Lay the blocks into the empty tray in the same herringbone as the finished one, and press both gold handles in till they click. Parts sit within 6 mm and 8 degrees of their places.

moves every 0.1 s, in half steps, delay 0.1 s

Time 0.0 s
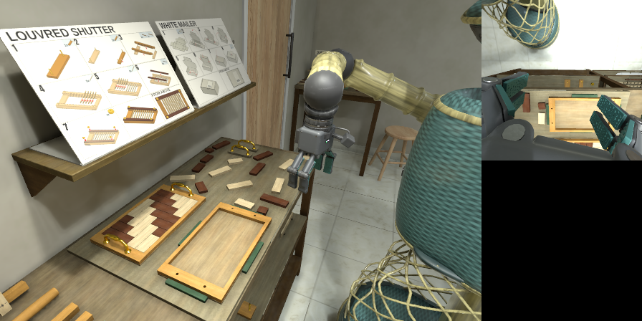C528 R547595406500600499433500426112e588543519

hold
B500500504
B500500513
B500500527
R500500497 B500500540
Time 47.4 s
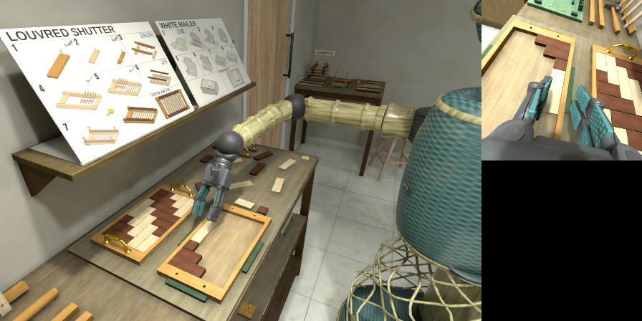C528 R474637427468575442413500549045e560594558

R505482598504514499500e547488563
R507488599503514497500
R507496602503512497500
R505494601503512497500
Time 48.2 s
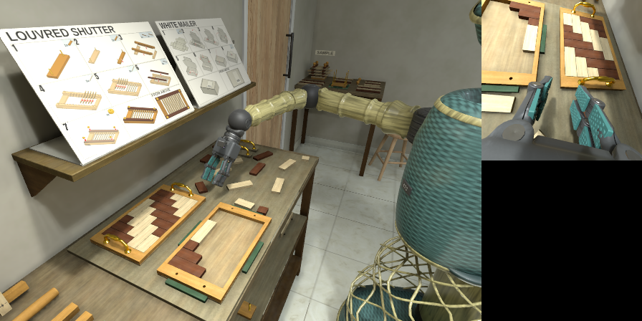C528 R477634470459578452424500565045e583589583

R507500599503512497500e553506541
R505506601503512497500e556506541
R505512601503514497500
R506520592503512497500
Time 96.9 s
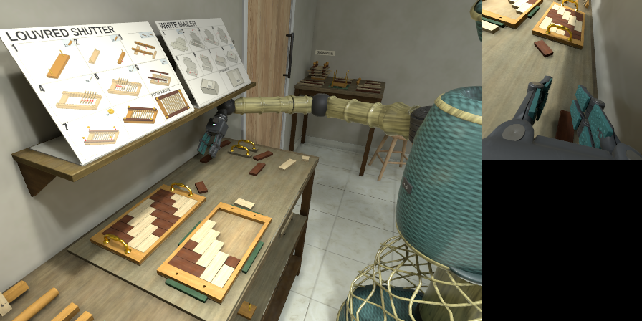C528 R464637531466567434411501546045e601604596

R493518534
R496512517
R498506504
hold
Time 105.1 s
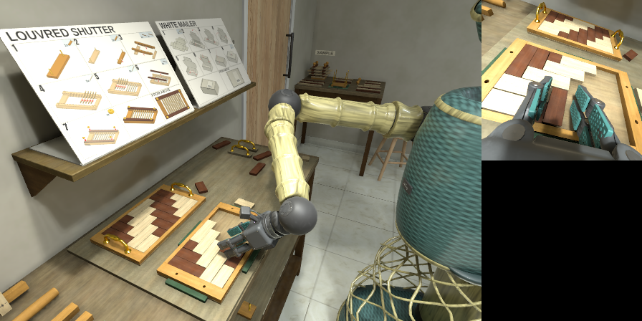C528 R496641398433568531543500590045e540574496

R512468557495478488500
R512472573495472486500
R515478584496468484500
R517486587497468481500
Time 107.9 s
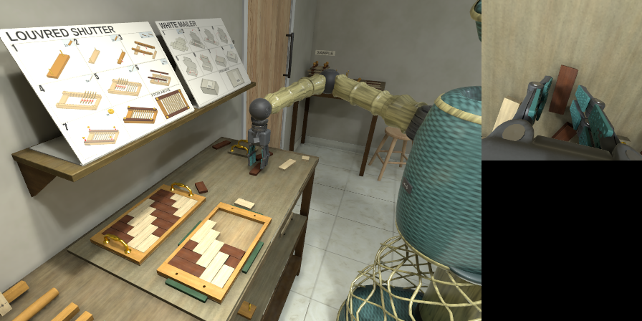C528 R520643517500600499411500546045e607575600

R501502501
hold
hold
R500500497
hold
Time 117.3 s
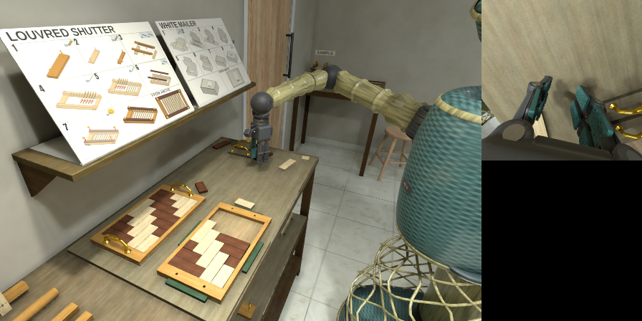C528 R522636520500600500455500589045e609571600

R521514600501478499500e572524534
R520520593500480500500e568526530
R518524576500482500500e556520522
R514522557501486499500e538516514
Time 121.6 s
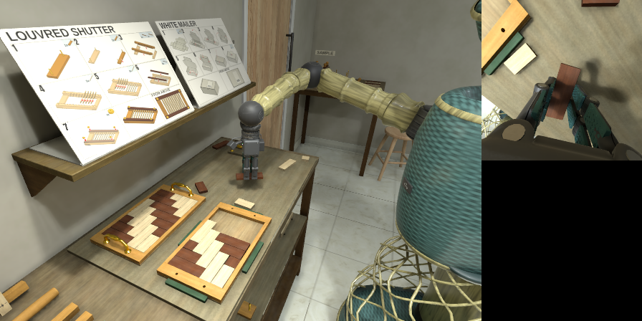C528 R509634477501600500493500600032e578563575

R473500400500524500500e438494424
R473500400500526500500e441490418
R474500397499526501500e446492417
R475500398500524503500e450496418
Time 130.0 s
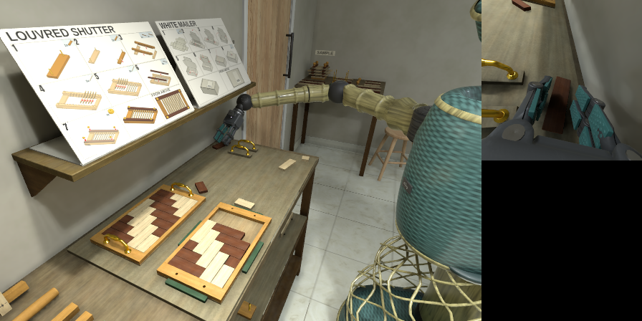C528 R477645580450567445426500567045e625591608

hold
R499498496500500500460
R499498496500500500460
R500498497500500500460
R500498500
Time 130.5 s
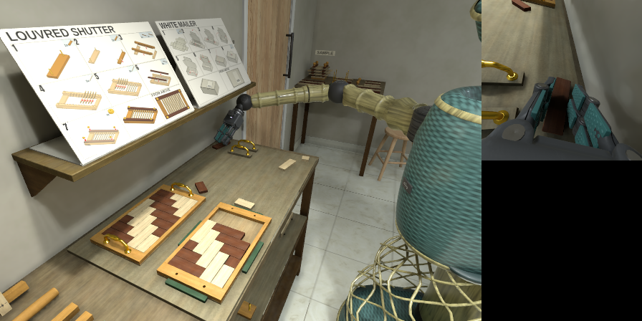C528 R477645579450567445426500567032e625591608

R500490497
R500478492500502500500
R498466480500506500500
R496464463500510500500
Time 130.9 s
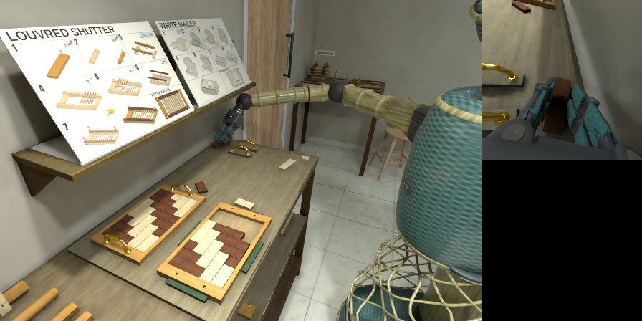C528 R477643579450567445426500567032e625590608

R494468443501514499500
R494474425500520500500
R493480412501524501500
R494488408500524500500
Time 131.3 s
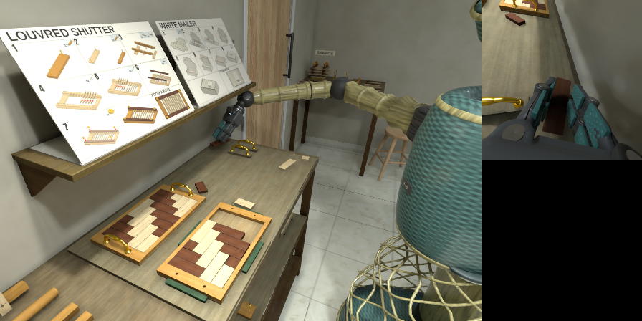C528 R475636568444567451434500575032e627586609

R494492405500524500500e490480495
R497498405500524500500
R499500404500524500500
R499496401500524500500
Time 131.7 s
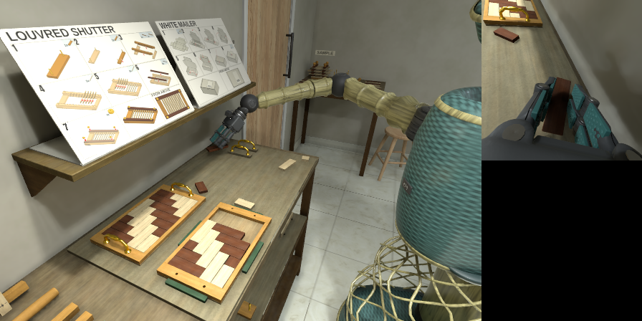C528 R474635548436567462449500586032e624581608

R500498402500526500500
R502498401500526500500e454486480
R503500402500526500500e449496476
R505500401499526501500e442500472
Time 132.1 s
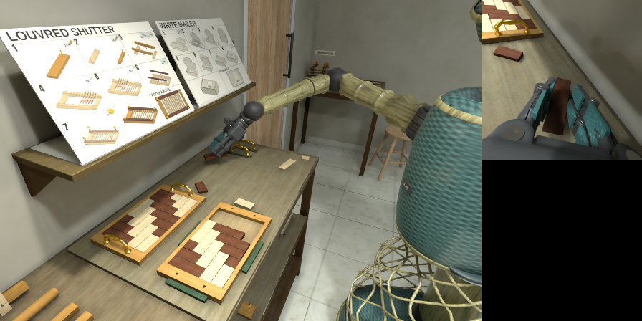C528 R474635527430567474465500594032e615575604

R505498398499524501500e432502464
R508496396500524500500e428498460
R509500397500524500500e423496451
R512500397500526500500e418496442
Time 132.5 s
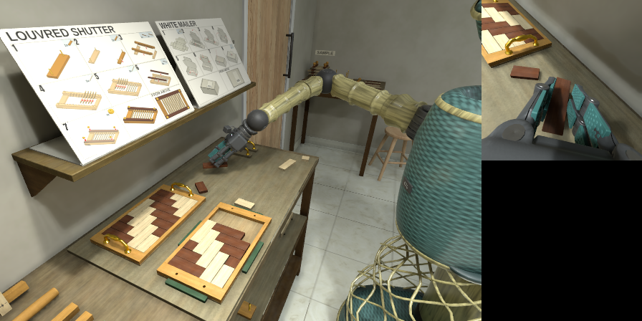C528 R476635505427567487483500598032e601575596

R513498396500526500500e414496435
R515498394500526500500e413498431
R516500396500524500500
R518500395500524500500
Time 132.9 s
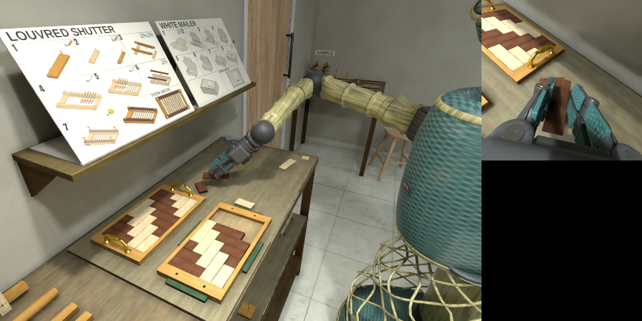C528 R479635483426567501502500600032e583574583

R519500393500524500500
R521500392500526500500
R522502391500526500500
R525504391500524500500
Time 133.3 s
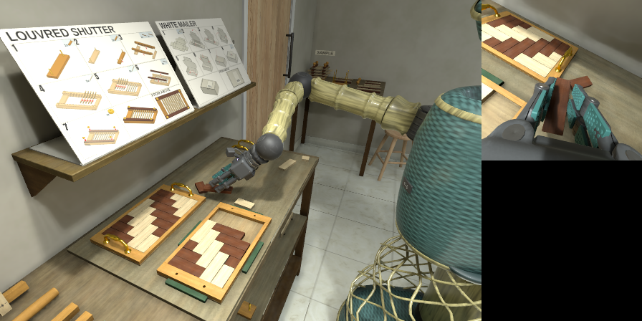C528 R483635460427567515520500598032e565572563

R525508396500522500500e434514387
R523512406500522500500
R521514419500518500500
R517512436500514500500
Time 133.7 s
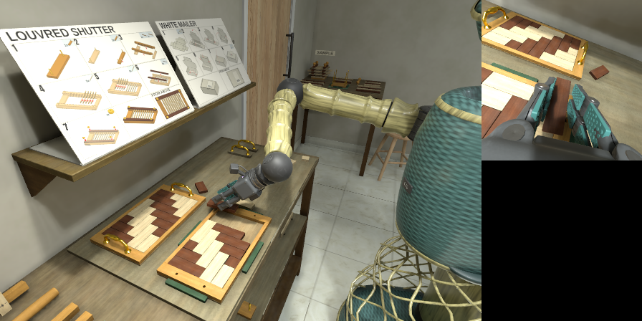C528 R488636438431567527537500593032e550575538

R512510457500508500500
R507506478500504500500
R502504493
hold
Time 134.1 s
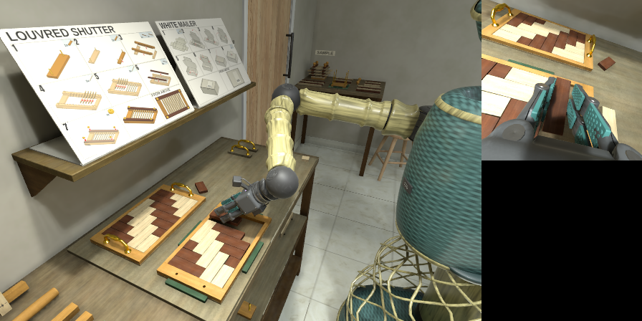C528 R491639428433567532544500590032e546576526

R500500500
hold
hold
R500500500500502500500
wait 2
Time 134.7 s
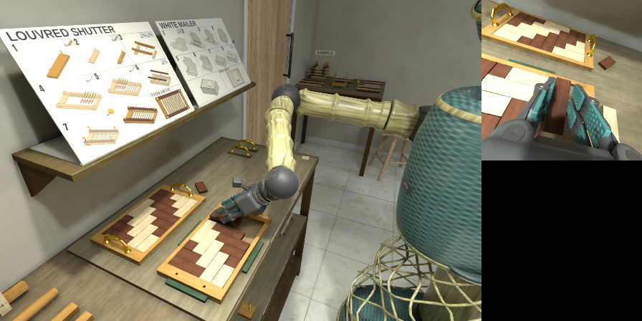C528 R491639427433567533544500590032e545577526

hold
R501498501
R503500503
hold
hold
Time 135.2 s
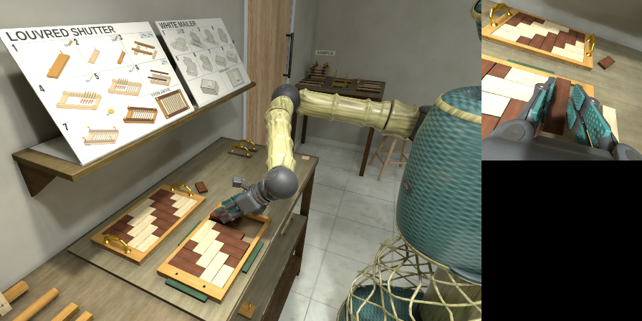C528 R491639428434567533544500590032e545577526

hold
R500502500
R500506500500498500500
R499510501
R499510501
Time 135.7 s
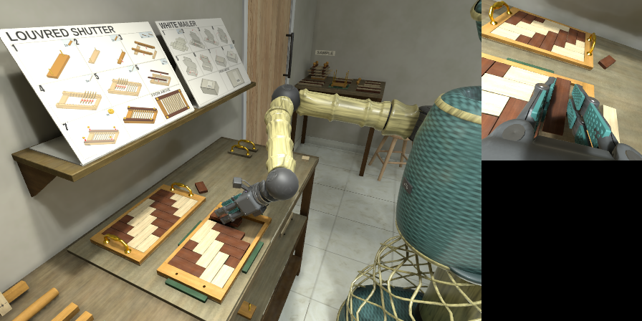C528 R491640428433567532544500590032e545577526

R497508497
R496506496
R496504496
R499502499
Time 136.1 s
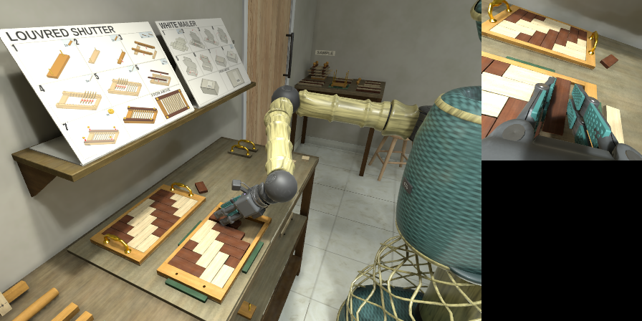C528 R490642428433567532544500590032e545578526

hold
hold
R500502500500500500513
hold
hold
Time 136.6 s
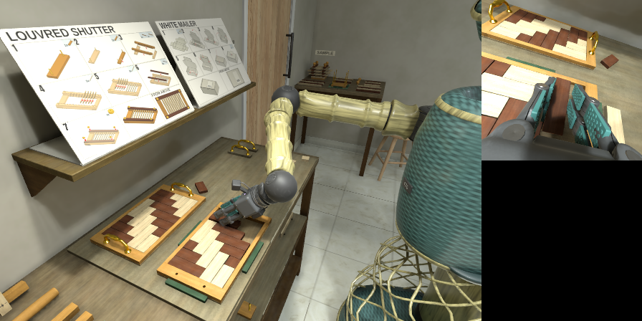C528 R490642428433567532544501590038e545578526

hold
R495494507500504497500
R489482524499510496500
R478472544497516494500
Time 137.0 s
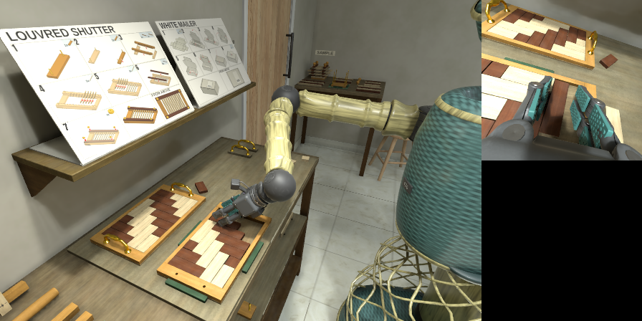C528 R489641429435568533546500589045e545578526

R469470564495522491500
R461474579493528490500
R459480586492532488500e517480536
R458484590491534490500e517466531
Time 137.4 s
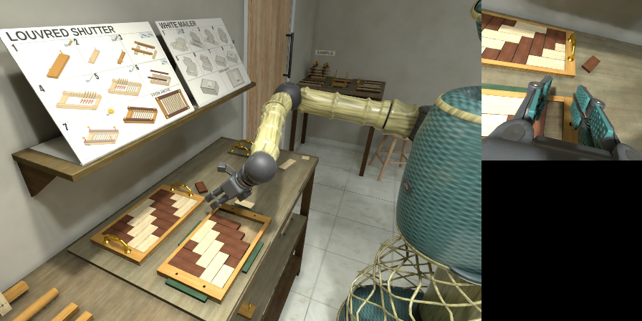C528 R482635443446574541561500579045e548576533

R456488591491534490500
R456498591489534491500
R455508593489534491500
R456516589489532491500
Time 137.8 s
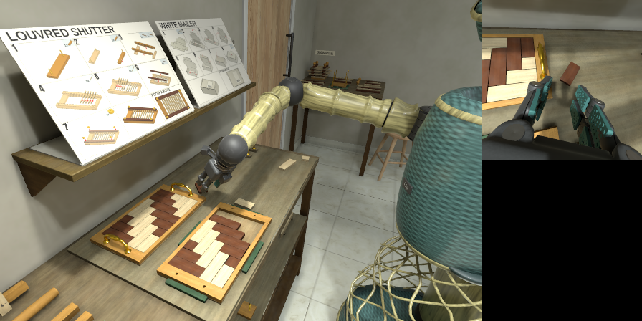C528 R472634463464581547579500561045e551573540

R461522579489530494500
R467526565490524495500
R475524550494518497500
R484520533496512498500
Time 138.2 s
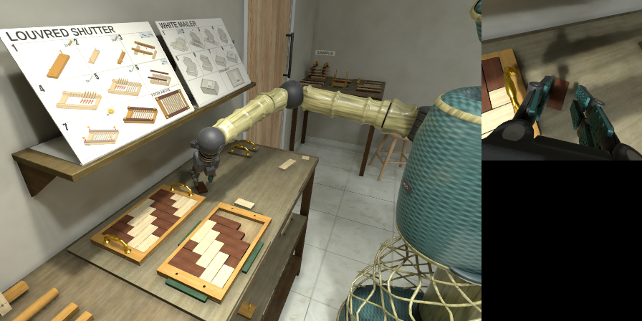C528 R464639479478586546590500544045e553577545

R492514518497508500500
R497506508
hold
hold
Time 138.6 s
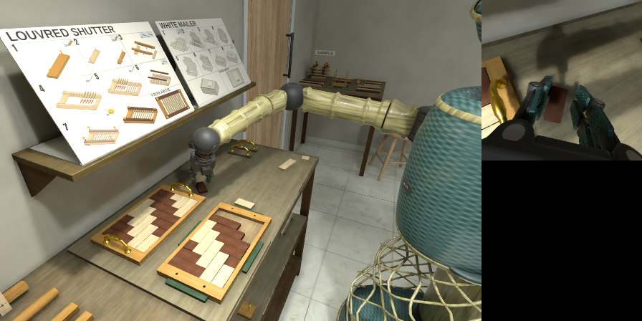C528 R462642483481587546592500539045e554579546

hold
R500500497
hold
hold
R500512497
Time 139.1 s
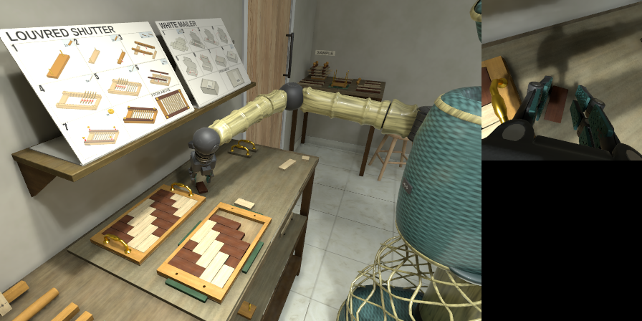C528 R463642483480587546592500539045e554579546

R499522496
R500520497500498500500
R500508500
R501502501
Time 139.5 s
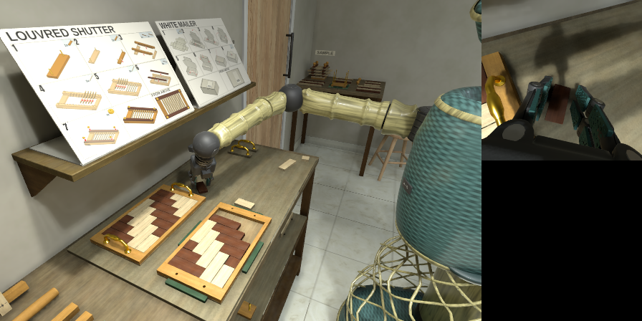C528 R462645482480587546592500540045e553581545

hold
hold
hold
R501500499500500500460
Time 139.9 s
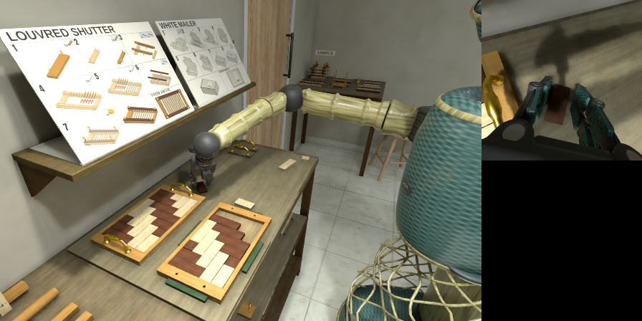C528 R462645482480587546592500540045e553581546

R500500500500500500460
R500500500500500500460
R500500500500500500490
R501496499500500500490
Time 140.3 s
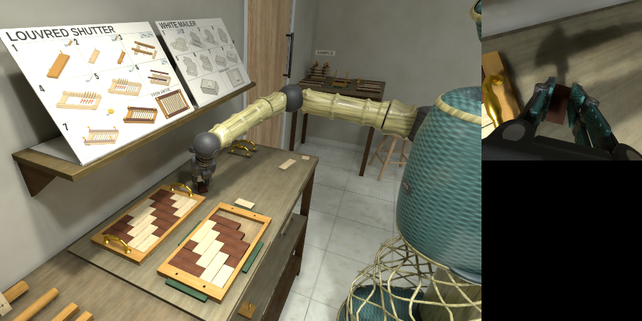C528 R462645482480587546592500540032e553581546

R503480494500498500490
R506462489500496500500e501490501
R514454477500490500500
R524456461500482500500
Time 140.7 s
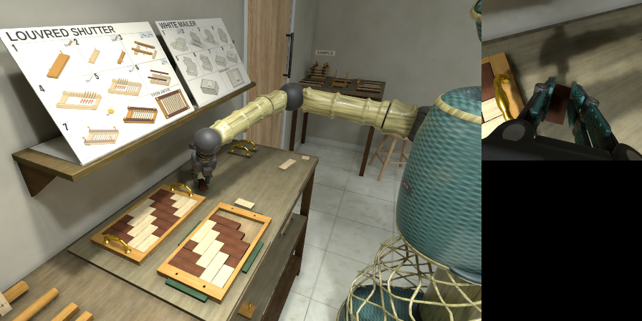C528 R463640481479587545591500542032e554580546

R534462442500474500500
R542472427501468499500
R545482419501464499500
R546492420500462500500
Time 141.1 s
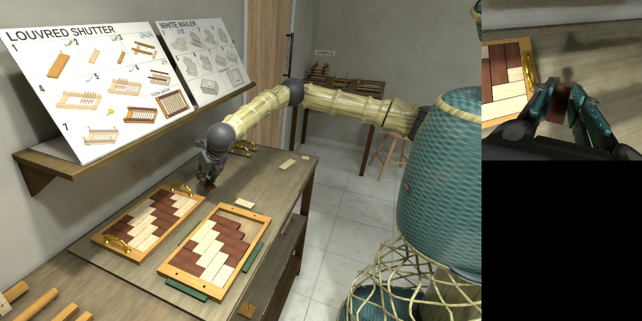C528 R471633468470586540580500560032e554575546

R548502419499462499500
R546512420499462499500
R542520424499464499500e491512484
R537524434500470500500e492516488
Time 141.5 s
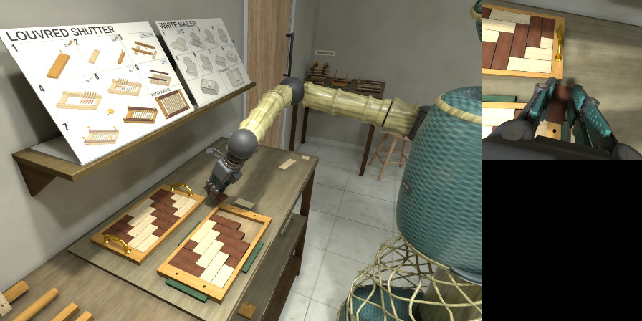C528 R481634450460586530560500580032e553573543

R531524448500476500500e493512490
R523520460500482500500e493514490
R512514475499490499500e497510497
R508510488499494499500
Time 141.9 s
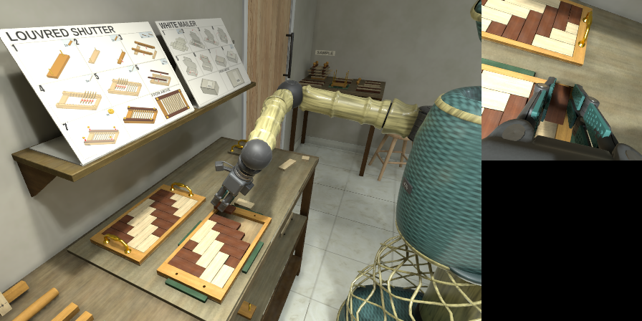C528 R487639440455586523546500589032e551576540

hold
R501500499
hold
hold
hold
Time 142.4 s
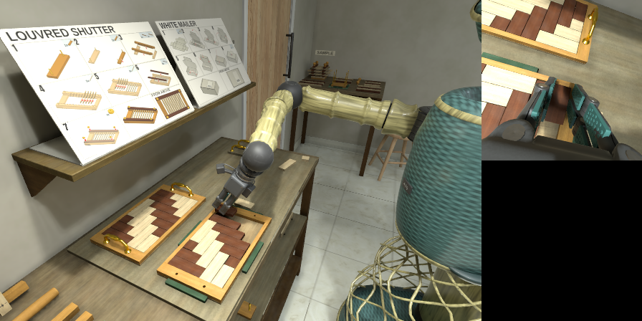C528 R488640439455587522544500590032e551577540

R499498493512500495500
R498500491522500488500
R498504491519500491500
R500508497
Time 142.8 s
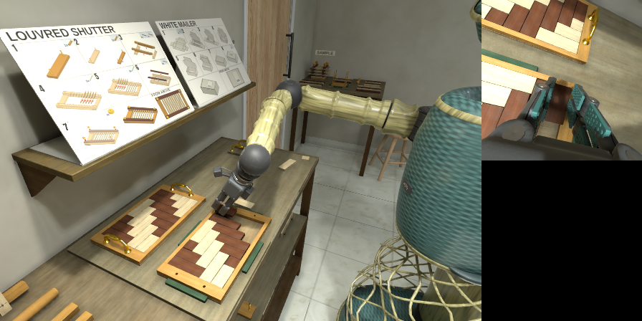C528 R487640438460586530544489589032e549575535

R500506500
R497504497496500501500
R496504496487500506500
R500506503480500510500
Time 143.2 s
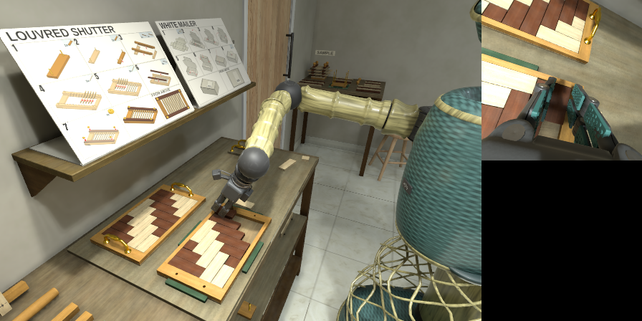C528 R487641437459586530544490589032e548575533

R501504507483500508500
hold
hold
hold
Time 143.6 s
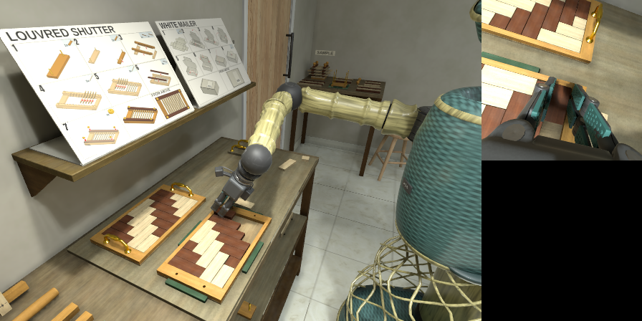C528 R487642438455587521544500590032e550578539

R501500504500500500513
hold
hold
R500500497
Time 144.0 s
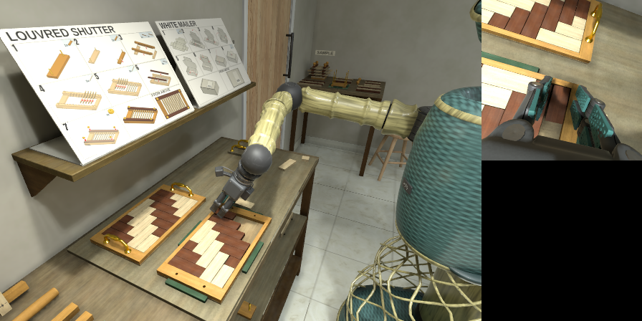C528 R487642438455587522544500590045e551578539

R503498500
R514490512
R526478528499498496500
R542472549496498493500
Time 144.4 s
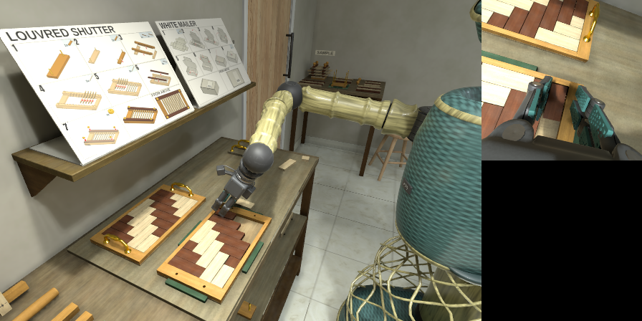C528 R489641440456587521544500590045e551577541

R554472565495498491500e542494576
R565478574496496490500e551496586
R570484580496496490500e558496588
R571490584495498488500e565500589
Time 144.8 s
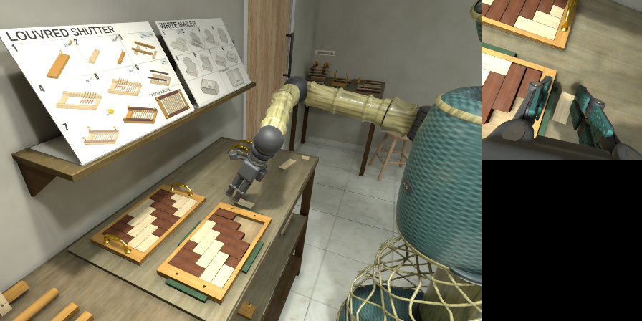C528 R501635454461590517542500591045e560575556

R571496584496498487500e568504587
R571500584496496487500e575510588
R573500583496496487500
R574502584495498486500
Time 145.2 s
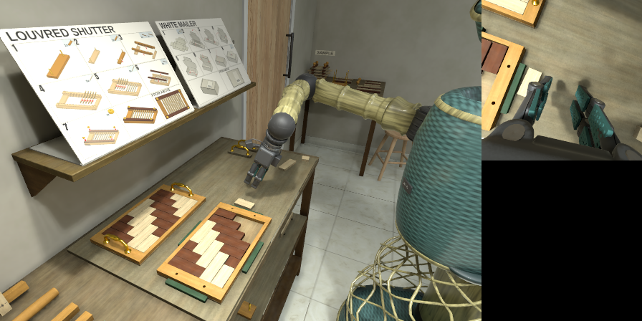C528 R516634472468594513539501592045e575576575

R571504584496498487500
R571504584496496487500e594512574
R574502584496496487500e601518573
R574502584496498487500
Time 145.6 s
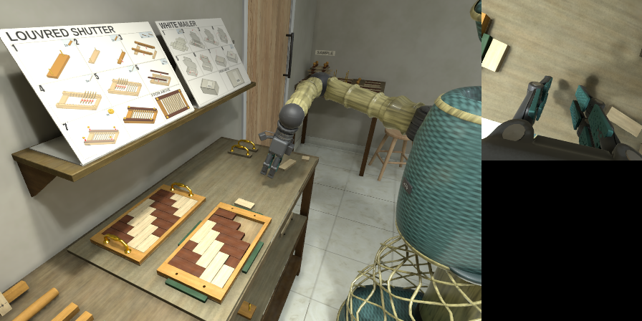C528 R532635490476597509537500593045e594577592

R571502584496498487500
R571502584496496487500
R573502583496496487500
R571502581496496487500
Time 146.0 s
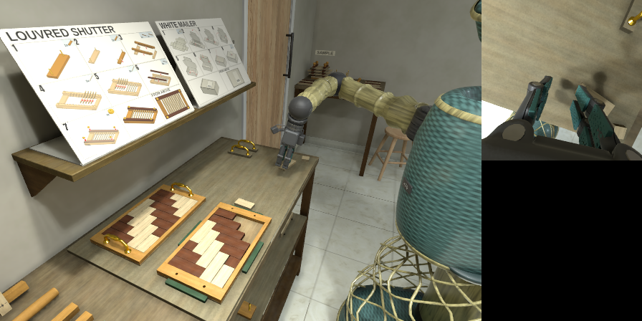C528 R547635508483598506535501594045e618580605

R571504584496496487500
R573508583496498487500
R574512584496498487500
R566518575498496489500
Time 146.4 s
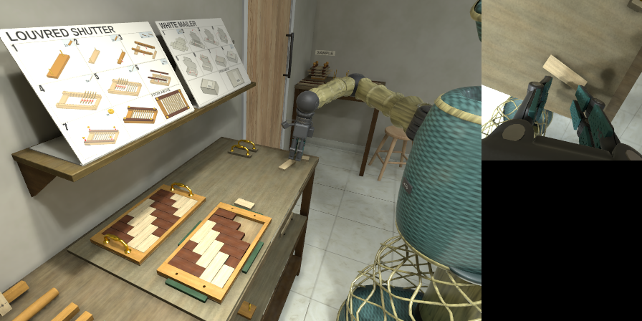C528 R563636526492600502532501595045e645583614

R558524566499496490500
R546526553499498490500
R535522538499500493500
R520514522
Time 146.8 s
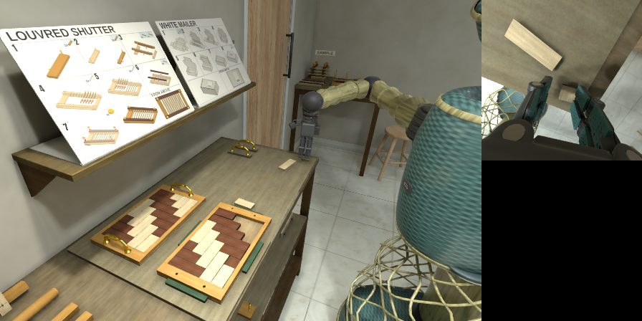C528 R575641540499600500530501595045e667587616

R509510510500500497500
hold
R500502500
hold
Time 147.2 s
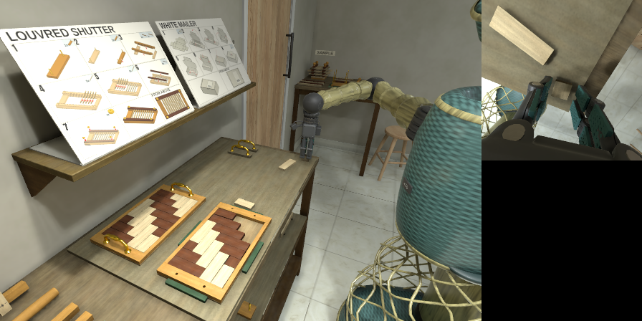C528 R576643542500600499530501595045e672588616

hold
hold
R501510499
R501520499500502500500
R501518499
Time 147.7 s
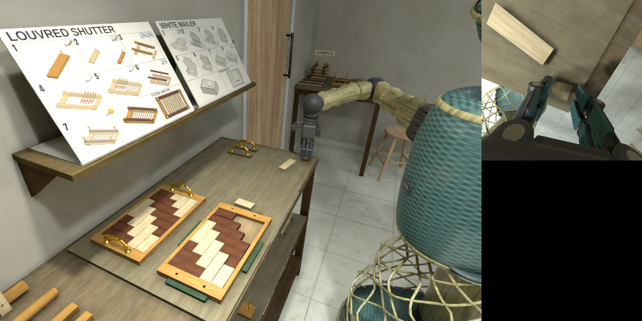C528 R577645542500600500531500595045e672588616

R499508499
R500502500
hold
hold
